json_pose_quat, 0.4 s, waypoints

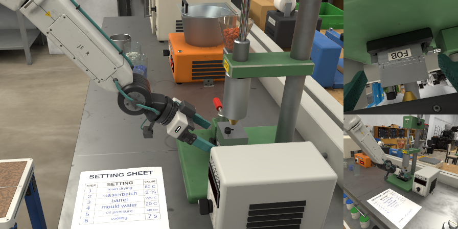R 220 -741 65, -1 -82 -57, 100 -1 -1, 110. Camera -528 -565 569, 86 -9 -50, -10 -99 0
{"arm": {"position": [0.220, -0.741, 0.065], "rotation": [0.324, 0.628, 0.626, -0.330], "gripper": 0.110}}

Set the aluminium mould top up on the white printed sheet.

{"arm": {"position": [0.220, -0.798, 0.054]}}
